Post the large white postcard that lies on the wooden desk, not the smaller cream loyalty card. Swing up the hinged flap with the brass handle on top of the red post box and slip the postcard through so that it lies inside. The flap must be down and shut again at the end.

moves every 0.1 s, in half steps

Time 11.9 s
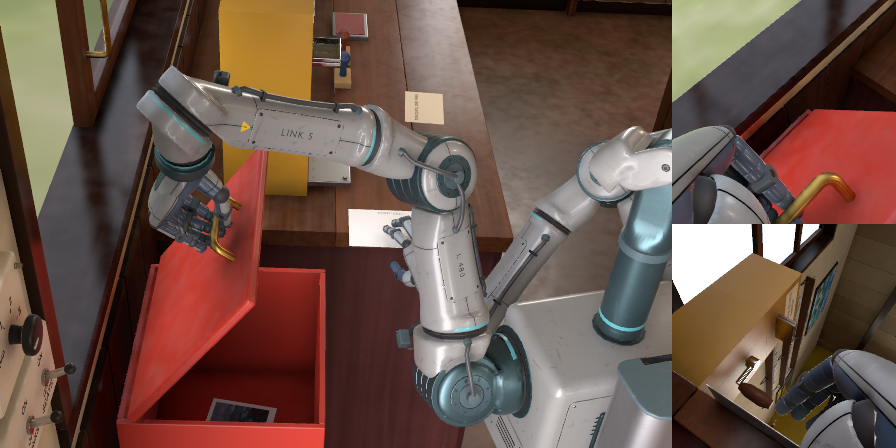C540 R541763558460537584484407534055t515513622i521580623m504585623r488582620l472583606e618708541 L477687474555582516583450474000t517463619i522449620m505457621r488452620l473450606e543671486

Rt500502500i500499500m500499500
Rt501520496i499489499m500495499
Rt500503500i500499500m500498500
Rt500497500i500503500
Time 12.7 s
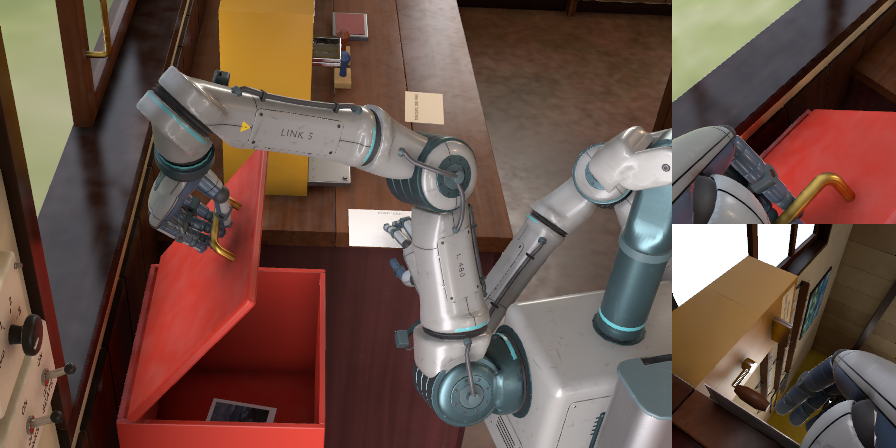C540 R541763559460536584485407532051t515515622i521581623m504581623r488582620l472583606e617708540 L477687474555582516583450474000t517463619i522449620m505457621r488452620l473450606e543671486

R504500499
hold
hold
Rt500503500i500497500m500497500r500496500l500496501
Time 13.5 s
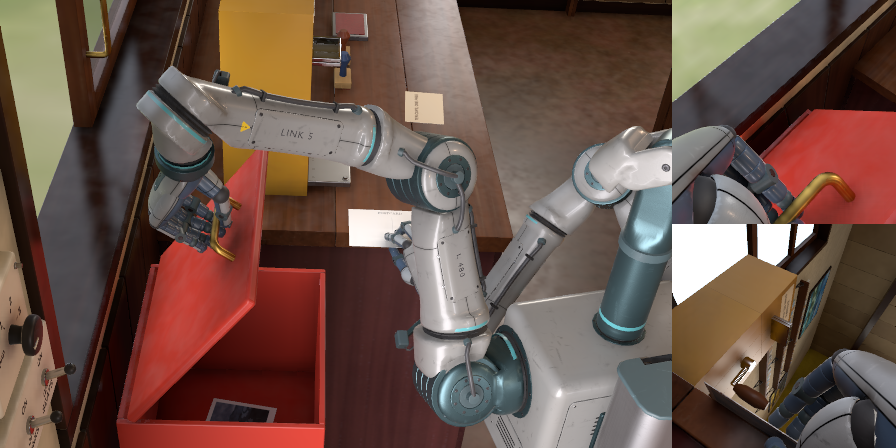C540 R541763559461536585485407532001t517547618i522563622m504563620r488572620l472574608e617708540 L477687474555582516583450474000t517463619i522449620m505457621r488452620l473450606e543671486

Ri499481494m501482492
Rt503516491i498481493m501484492
Rt504524484m501483490
Rt505530478
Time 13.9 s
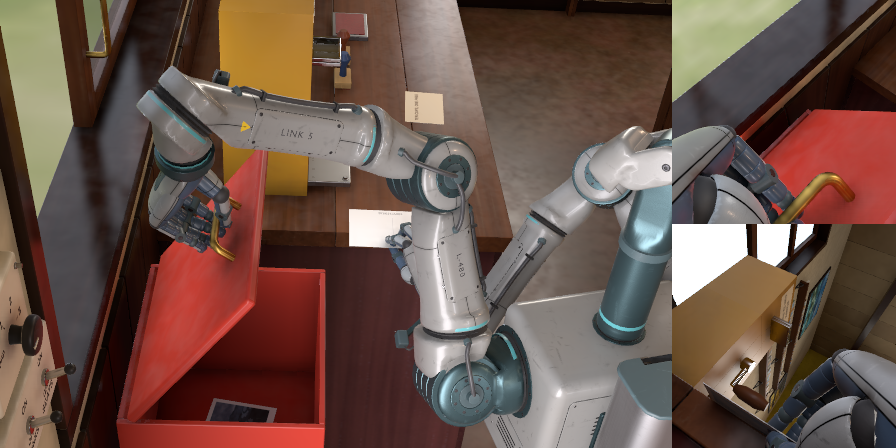C540 R541763559461535585485406532000t518547618i521559621m505558618r488572620l472574608e617708540 L477687474555582516583450474000t517463619i522448620m505457621r488452620l473450606e543671486

Rt505531477
hold
hold
R504482499497500499500
R503462498496500501500
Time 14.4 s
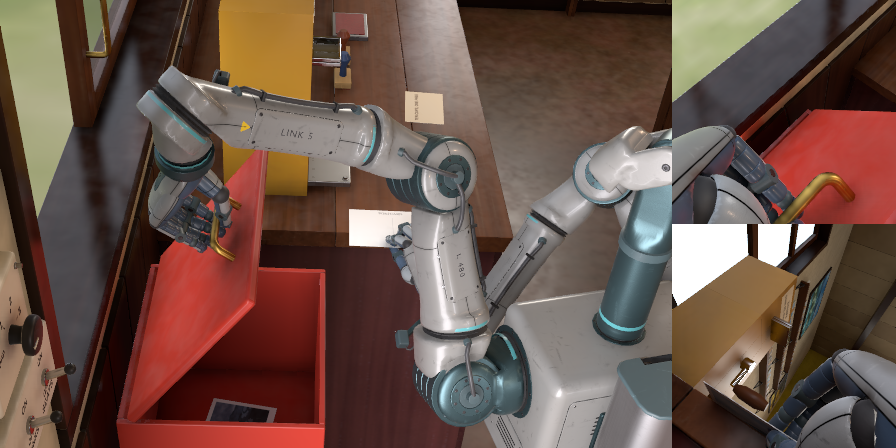C540 R542762559461536585484407532000t518548618i521559621m506558618r488572620l472574608e618707540 L477687474555582516583450474000t517463619i522449620m505457621r488452620l473450606e543671486

R502436496494500502500
R502420496491500501500e554478521
R505428497493500500500
R503452498496500501500
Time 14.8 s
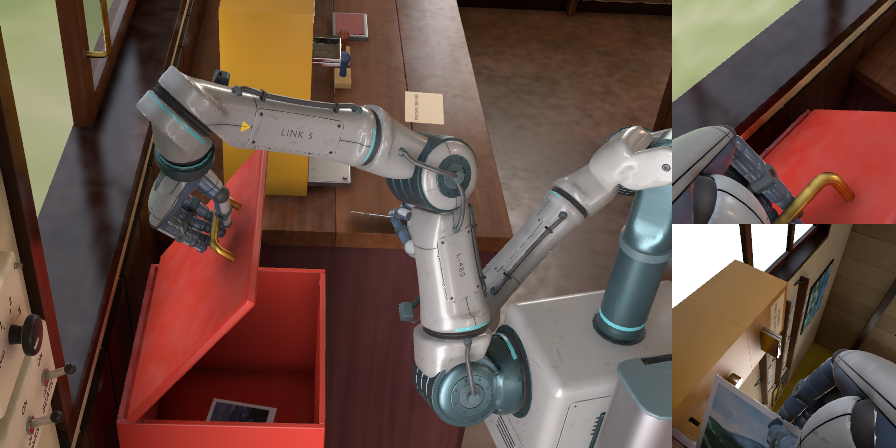C540 R542747558461540583484409537000t519551617i521561622m506556618r488572620l472574608e627702543 L477687474555582516583450474000t517463619i522448620m505457621r488452620l473450606e543671486

R502474499
hold
hold
hold
R500494493501496502500
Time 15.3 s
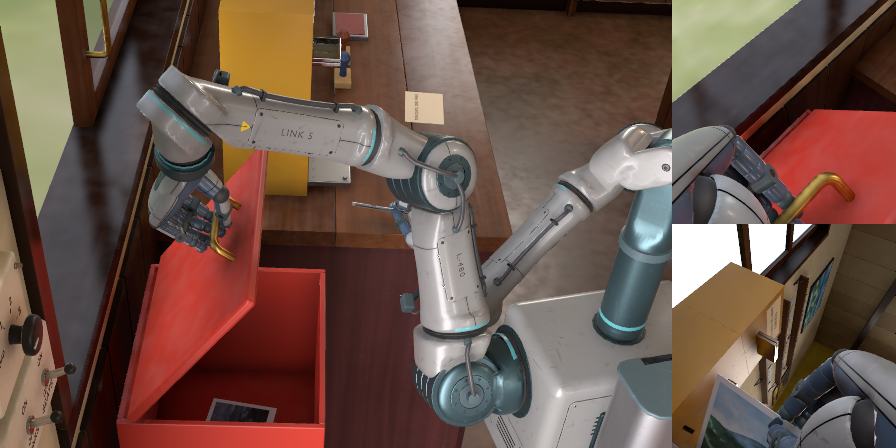C540 R542744557461541583485409538000t519551617i521561622m506556618r488572620l472574608e629701544 L477687474555582516583450474000t517463619i522448620m505457621r488452620l473450606e543671486

R498488482502490503500
R494478470506480505500
R489470459509472506500
R485462450512468506500e521500510
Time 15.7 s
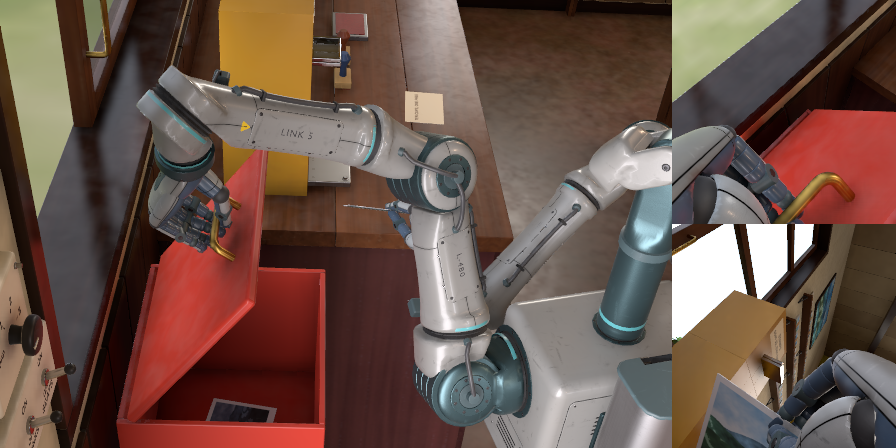C540 R539740551449536578483407532000t519551617i521561622m506556618r488572620l472574608e632700544 L477687474555582516583450474000t517463619i522448620m505457621r488452620l473450606e543671486

R484460448512468506500 Lt500468480i496528484m501512492
R484462448513466508500
R484462448513464508500
R482462449512464506500
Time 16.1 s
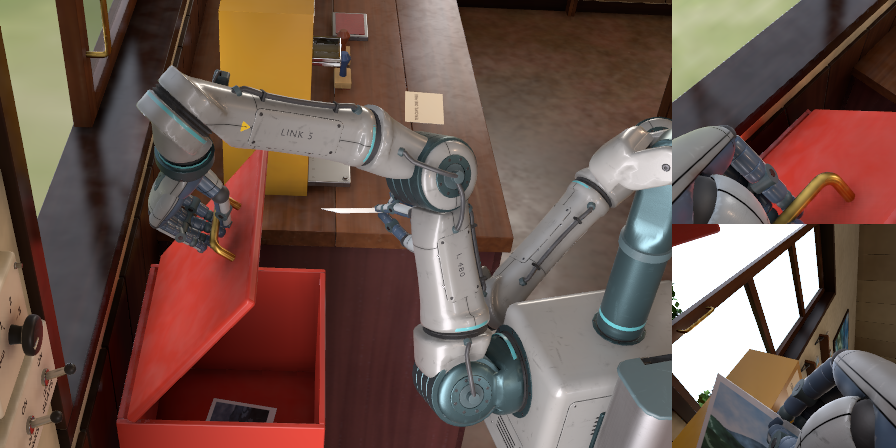C540 R534731539429526565481403518000t519551617i521561622m506556618r488572620l472574608e636700546 L477687474555582516583450474000t517463619i521448620m505457621r488452620l473450606e543671486

R481462452512464506500
R480468458512464506500
R479476463511464505500
R478484471509464503500
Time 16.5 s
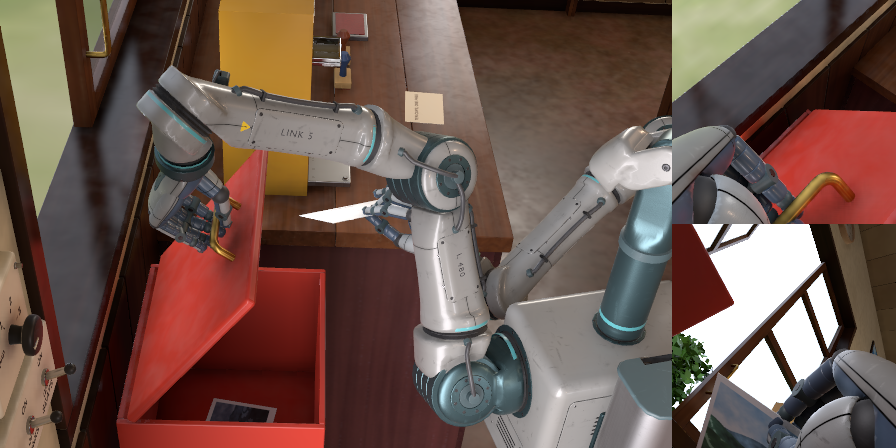C540 R528724529413518546482402505000t519551617i521561622m506556618r488572620l472574608e640700547 L477687474555582516583450474000t517463619i521448620m505457621r488452620l473450606e543671486

R477488477510464500500e518512512
R475488478510464500500
R475486478510462500500
R475488478510464500500
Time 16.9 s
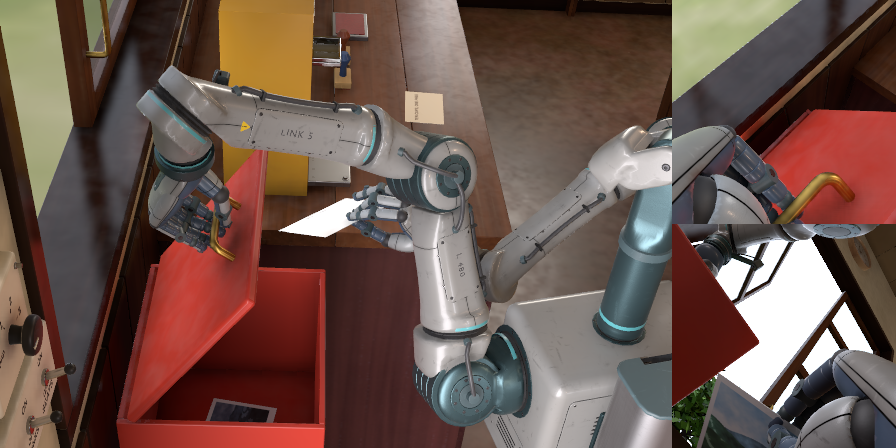C540 R522721523404516523482402492000t519551617i521561622m506556618r488572620l472574608e643702549 L477687474555582516583450474000t517463619i521448620m505457621r488452620l473450606e543671486

R475488478510464500500
R475488478510464500500
R475488481510464500500
R474488479510464500500
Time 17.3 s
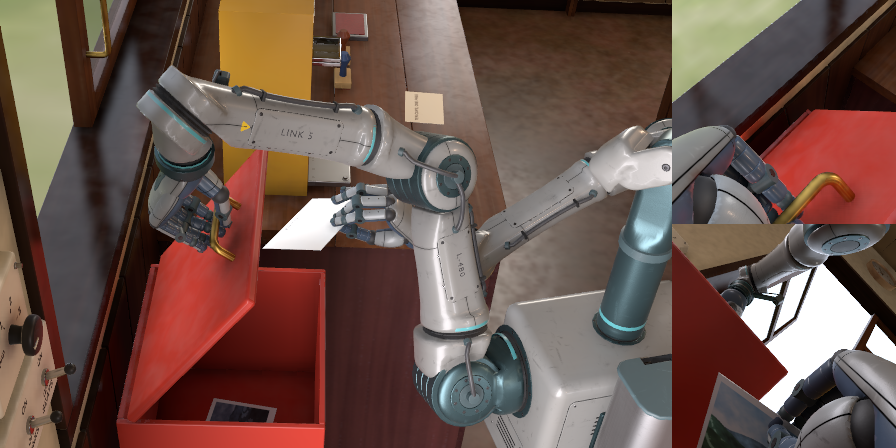C540 R515719517401515498486403480000t519551617i521561622m506556618r488572620l472574608e641703549 L477687474555582516583450474000t517463619i521448620m505457621r488452620l473450606e543671486

R474486479510464500500
R474486479510464500500
R472488478510464500500
R472492473511468498500
